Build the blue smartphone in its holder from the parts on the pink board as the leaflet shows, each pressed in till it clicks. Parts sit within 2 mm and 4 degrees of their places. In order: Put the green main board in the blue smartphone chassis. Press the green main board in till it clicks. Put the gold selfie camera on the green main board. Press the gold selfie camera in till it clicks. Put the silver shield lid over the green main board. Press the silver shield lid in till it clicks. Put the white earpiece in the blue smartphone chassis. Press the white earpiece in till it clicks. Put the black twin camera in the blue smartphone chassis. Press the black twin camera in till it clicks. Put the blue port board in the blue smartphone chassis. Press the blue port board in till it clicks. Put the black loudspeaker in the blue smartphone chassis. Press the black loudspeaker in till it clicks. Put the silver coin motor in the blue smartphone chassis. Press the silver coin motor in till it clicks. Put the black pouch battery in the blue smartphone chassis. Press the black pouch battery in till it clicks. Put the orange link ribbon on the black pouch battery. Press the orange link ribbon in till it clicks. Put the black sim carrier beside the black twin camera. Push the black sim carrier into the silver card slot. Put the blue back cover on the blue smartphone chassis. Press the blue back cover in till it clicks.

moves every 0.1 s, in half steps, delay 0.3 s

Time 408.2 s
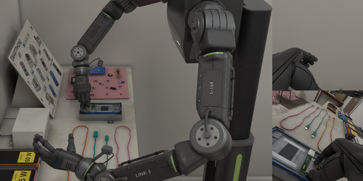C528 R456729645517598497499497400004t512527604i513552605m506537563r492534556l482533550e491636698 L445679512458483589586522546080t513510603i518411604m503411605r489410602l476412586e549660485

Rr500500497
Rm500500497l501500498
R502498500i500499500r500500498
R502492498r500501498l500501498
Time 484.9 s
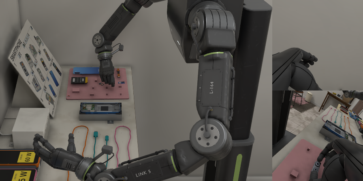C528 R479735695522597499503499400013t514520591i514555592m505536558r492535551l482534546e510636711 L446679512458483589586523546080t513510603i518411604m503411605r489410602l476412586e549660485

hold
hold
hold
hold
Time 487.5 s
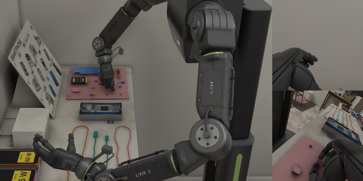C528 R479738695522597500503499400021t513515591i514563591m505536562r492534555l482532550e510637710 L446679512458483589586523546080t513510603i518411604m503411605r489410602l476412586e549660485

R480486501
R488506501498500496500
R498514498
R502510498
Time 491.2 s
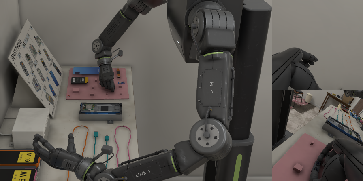C528 R479740695524597497503497400013t514520590i515556591m505536559r492534553l483533548e508641707 L446679512458483589586523546080t513510603i518411604m503411605r489410602l476412586e549660485

hold
R502492500
R502482500
R502466500
R502456500
R502462498502502502500
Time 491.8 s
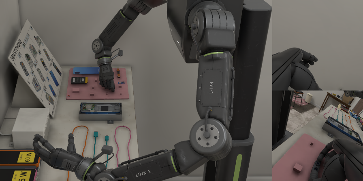C528 R479739695524597498503497400012t514521591i515556592m505536558r492534551l482533546e508640708 L445679512458483589586523546080t513510603i518411604m503411605r489410602l476412586e549660485

R502480496502502504500
R502508496502502504500
R500528498
R502534500
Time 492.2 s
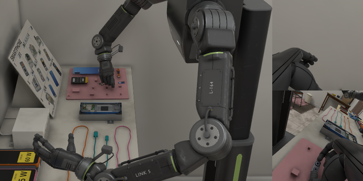C528 R479734695523597498502498400012t514521591i515556592m505536558r492534551l482533546e510634711 L446679512458483589586523546080t513510603i518411604m503411605r489410602l476412586e549660485

R502530500
R502518500
hold
hold
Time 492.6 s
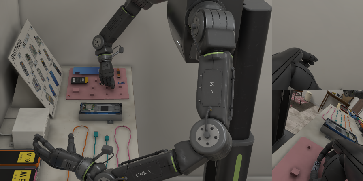C528 R479738695522598499502498400012t515521591i515556592m505536558r492534551l482533546e510638709 L445679512458483589586522546080t513510603i518411604m503411605r489410602l476412586e549660485

hold
hold
R502500498502498502500i500498499
Rt500501500i500499500
R502500500t500499500i500501500
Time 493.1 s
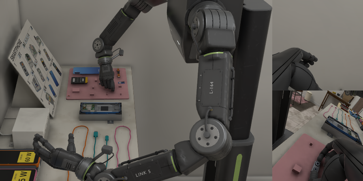C528 R479740695522598499502498400012t515521591i515556592m505536558r492534551l482533546e509639708 L446679512458483589586523546080t513510603i518411604m503411605r489410602l476412586e549660485

Rt500498500
Rt500497500i500502500
Rt500496500i500504500
Rt499496500i499506500m500500501r500500501l500500501
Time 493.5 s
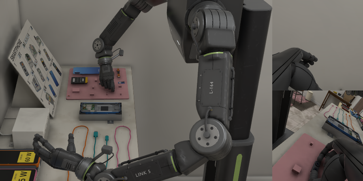C528 R479740695521598500503499400014t514520591i515556592m505536558r492534551l482533546e509639709 L446679512458483589586523546080t513510603i518411604m503411605r489410602l476412586e549660485

Rt499498500m500500503r500500502
Rm500500504r500499502l500500502
Rr500499502
hold
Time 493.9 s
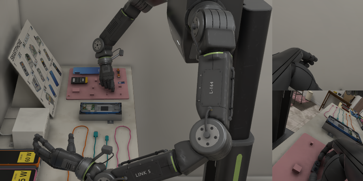C528 R479740695521598500503499400021t514516591i514562592m505536559r492534552l482533547e509639709 L446679512458483589586523546080t513510603i518411604m503411605r489410602l476412586e549660485

R502492500r500500502l500500501
R502486498l500500501
R502486500l500500502
R502490498m500500501
hold
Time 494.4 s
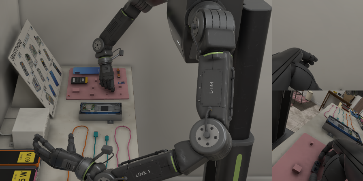C528 R479739695521598500503499400021t513516591i514563592m505536562r492533555l482533549e510638709 L445679512458483589586523546080t513510603i518411604m503411605r489410602l476412586e549660485

hold
hold
hold
hold
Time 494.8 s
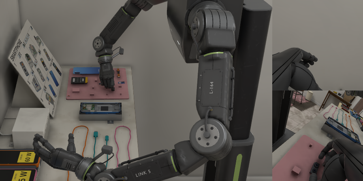C528 R479738695521598500503499400021t513516591i514563592m505536563r492534555l482533550e510637710 L445679512458483589586523546080t513510603i518411604m503411605r489410602l476412586e549660485

Re514514499
Re524522501
Re532528498
Re530528499
Re530528497
Re530530495
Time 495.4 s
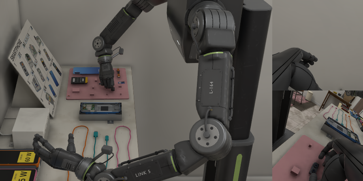C528 R479738694521598500503499400021t513516591i514563592m505536563r492534555l482533550e513640710 L446679512458483589586523546080t513510603i518411604m503411605r489410602l476412586e549660485

Re530534491
Re531536489
Re527534487
hold
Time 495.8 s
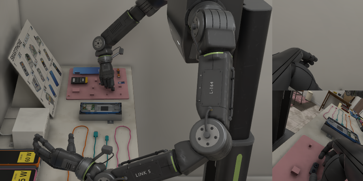C528 R479738694521598499503499400021t513516591i514563592m505536563r492534555l482533550e518644709 L446679512458483589586523546080t513510603i518411604m503411605r489410602l476412586e549659485

hold
hold
hold
hold
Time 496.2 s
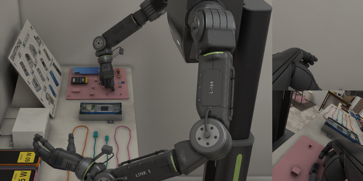C528 R479738695521598500503499400021t513516591i514563592m505536563r492534555l482533550e521648707 L446679512458483589586523546080t513510603i518411604m503411605r489410602l476412586e548659485

R500482500
R498464500
R486456501498500496500
R478464501496498494500e476486503
R480488501e468500492
